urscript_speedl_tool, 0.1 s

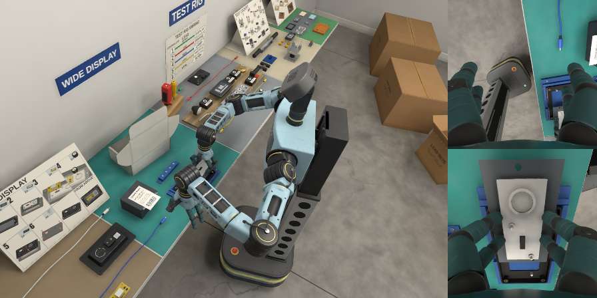R 36 1243 1007, 2 100 1, 87 -1 -50, 49, tips 19 -33 131, 19 33 131, -19 33 131, -19 -33 131. L -24 1099 656, 0 100 0, -75 0 67, 112, tips 19 66 131, 19 -66 131, -19 -66 131, -19 66 131. Base. Camera 1299, 8 74 67, 99 -11 0

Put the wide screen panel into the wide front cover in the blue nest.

speedl(in_tool([-0.160, 0.006, 0.011, 0.00, 0.00, 0.00]), a=5) # right
rq_move(177) # right
set_thumb([0.000, 0.000, 0.000]) # right
set_index([0.000, 0.000, 0.000]) # right
set_middle([0.000, 0.000, 0.000]) # right
set_ring([0.000, 0.000, 0.000]) # right
speedl(in_tool([0.000, 0.000, 0.000, 0.00, 0.00, 0.00]), a=5) # left
rq_move(0) # left
set_thumb([0.000, 0.000, 0.000]) # left
set_index([0.000, 0.000, 0.000]) # left
set_middle([0.000, 0.000, 0.000]) # left
set_ring([0.000, 0.000, 0.000]) # left
set_base([0.000, 0.000, 0.00])
